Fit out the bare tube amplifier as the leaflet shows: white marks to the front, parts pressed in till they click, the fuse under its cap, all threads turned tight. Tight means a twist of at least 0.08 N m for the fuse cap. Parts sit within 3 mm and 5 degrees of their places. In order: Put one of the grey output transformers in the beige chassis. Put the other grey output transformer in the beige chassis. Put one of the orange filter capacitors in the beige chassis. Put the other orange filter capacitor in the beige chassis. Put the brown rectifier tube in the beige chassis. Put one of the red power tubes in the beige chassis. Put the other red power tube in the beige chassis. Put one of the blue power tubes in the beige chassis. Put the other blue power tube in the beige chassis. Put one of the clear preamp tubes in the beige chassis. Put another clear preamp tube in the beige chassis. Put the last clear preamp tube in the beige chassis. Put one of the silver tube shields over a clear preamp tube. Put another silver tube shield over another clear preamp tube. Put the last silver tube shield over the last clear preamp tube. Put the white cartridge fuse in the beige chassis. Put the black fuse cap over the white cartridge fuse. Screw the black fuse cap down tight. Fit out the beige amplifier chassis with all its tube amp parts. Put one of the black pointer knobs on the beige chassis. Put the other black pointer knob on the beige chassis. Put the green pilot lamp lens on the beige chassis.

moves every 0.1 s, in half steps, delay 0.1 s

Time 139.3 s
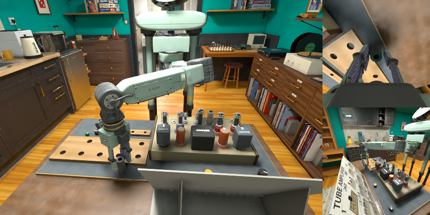C529 R461618356500600500444500417040e535554408

hold
hold
hold
hold
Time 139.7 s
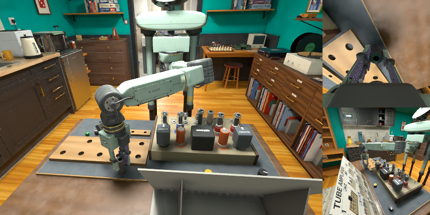C529 R461619356500600500444500417028e535555407

hold
hold
R500498500
R500480500
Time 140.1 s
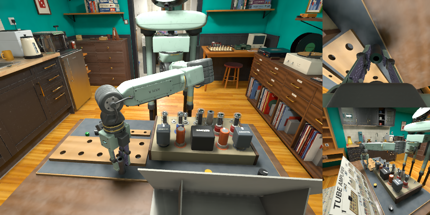C529 R461619356500600500444500417027e535555407

R501456502
R505422504
R515400509
R535396525e525440529
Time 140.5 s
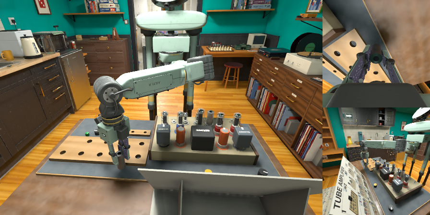C529 R461610356500600500444500417027e535550409

R556402540e550446537
R575414555502500499500e572476540
R589428562e585488545
R597444567
